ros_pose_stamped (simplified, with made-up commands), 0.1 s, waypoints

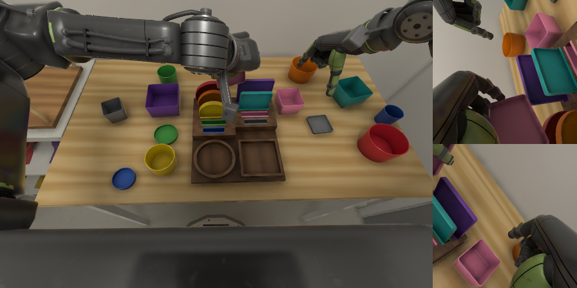R 471 -259 170, 0 0 -100, 92 39 0, 72, tips 15 -12 123, 15 106 124, 6 44 74, -10 41 66, -22 39 59. L 481 -47 183, 60 22 -77, -35 94 0, 52, tips 15 -1 125, 15 -91 126, 6 -45 62, -10 -43 56, -22 -42 51. Base. Head -1 61. Camera 89 -3 507, 49 -1 -87, -1 -100 0
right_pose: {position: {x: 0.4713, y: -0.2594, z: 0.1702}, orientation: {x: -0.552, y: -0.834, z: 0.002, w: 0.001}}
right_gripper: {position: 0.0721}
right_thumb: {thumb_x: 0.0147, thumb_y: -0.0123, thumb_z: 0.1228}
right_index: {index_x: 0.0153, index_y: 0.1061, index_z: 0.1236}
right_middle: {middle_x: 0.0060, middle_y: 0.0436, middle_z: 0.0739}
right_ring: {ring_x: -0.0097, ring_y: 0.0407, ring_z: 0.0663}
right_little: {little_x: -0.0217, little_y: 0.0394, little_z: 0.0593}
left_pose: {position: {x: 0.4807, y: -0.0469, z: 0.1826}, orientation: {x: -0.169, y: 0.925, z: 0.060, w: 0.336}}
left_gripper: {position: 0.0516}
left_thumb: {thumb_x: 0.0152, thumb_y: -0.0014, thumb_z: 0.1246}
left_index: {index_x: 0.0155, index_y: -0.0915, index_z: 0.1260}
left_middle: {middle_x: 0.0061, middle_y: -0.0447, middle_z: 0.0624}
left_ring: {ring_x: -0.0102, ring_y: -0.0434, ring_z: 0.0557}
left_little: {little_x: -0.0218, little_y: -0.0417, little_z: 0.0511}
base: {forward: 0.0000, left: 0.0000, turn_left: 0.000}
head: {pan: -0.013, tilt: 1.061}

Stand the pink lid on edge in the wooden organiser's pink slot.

right_pose: {position: {x: 0.4713, y: -0.2591, z: 0.1701}, orientation: {x: -0.552, y: -0.834, z: 0.001, w: 0.001}}
right_gripper: {position: 0.0732}
right_thumb: {thumb_x: 0.0148, thumb_y: -0.0123, thumb_z: 0.1229}
right_index: {index_x: 0.0153, index_y: 0.1067, index_z: 0.1237}
right_middle: {middle_x: 0.0060, middle_y: 0.0437, middle_z: 0.0739}
right_little: {little_x: -0.0215, little_y: 0.0394, little_z: 0.0594}
left_pose: {position: {x: 0.4425, y: -0.1085, z: 0.1515}, orientation: {x: -0.035, y: 0.891, z: 0.059, w: 0.448}}
left_gripper: {position: 0.0362}
left_thumb: {thumb_x: 0.0155, thumb_y: -0.0134, thumb_z: 0.1258}
left_index: {index_x: 0.0159, index_y: -0.0798, index_z: 0.1267}
left_middle: {middle_x: 0.0061, middle_y: -0.0447, middle_z: 0.0623}
left_ring: {ring_x: -0.0103, ring_y: -0.0437, ring_z: 0.0554}
left_little: {little_x: -0.0206, little_y: -0.0399, little_z: 0.0519}
base: {forward: 0.0001, left: 0.0004, turn_left: 0.000}
head: {pan: -0.011, tilt: 1.060}
